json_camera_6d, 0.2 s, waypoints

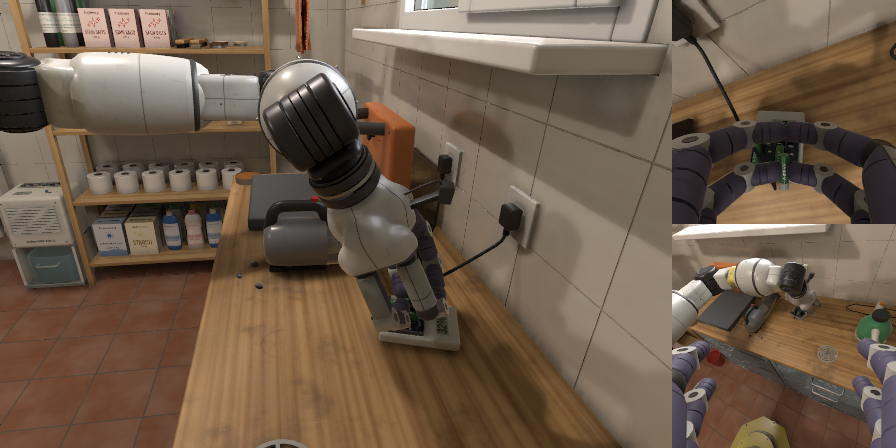R -348 -120 255, 56 35 75, 55 52 -65, 202, tips 29 -117 235, 29 116 235, -29 116 235, -29 -116 235. L 136 117 662, 49 69 54, -9 65 -75, 0, tips 30 12 210, 29 -10 210, -29 -15 211, -29 16 212. Camera 476, 1 -90 -43
{"right": {"position": [-0.348, -0.120, 0.255], "rotation": [0.617, -0.781, -0.099, 0.553, 0.519, -0.651], "gripper": 0.202, "thumb": [0.029, -0.117, 0.235], "index": [0.029, 0.116, 0.235], "middle": [-0.029, 0.116, 0.235], "ring": [-0.029, -0.116, 0.235]}, "left": {"position": [0.136, 0.117, 0.662], "rotation": [0.869, -0.314, -0.382, -0.095, 0.653, -0.752], "gripper": 0.000, "thumb": [0.030, 0.012, 0.210], "index": [0.029, -0.010, 0.210], "middle": [-0.029, -0.015, 0.211], "ring": [-0.029, 0.016, 0.212]}}

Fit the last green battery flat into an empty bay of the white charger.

{"right": {"position": [-0.349, -0.120, 0.255], "rotation": [0.617, -0.781, -0.099, 0.553, 0.519, -0.651], "gripper": 0.202, "thumb": [0.029, -0.117, 0.235], "index": [0.029, 0.116, 0.235], "middle": [-0.029, 0.116, 0.235], "ring": [-0.029, -0.116, 0.235]}, "left": {"position": [0.138, 0.119, 0.663], "rotation": [0.870, -0.319, -0.377, -0.089, 0.649, -0.756], "gripper": 0.000, "thumb": [0.030, 0.011, 0.210], "index": [0.029, -0.008, 0.209], "middle": [-0.029, -0.012, 0.209], "ring": [-0.029, 0.012, 0.210]}}
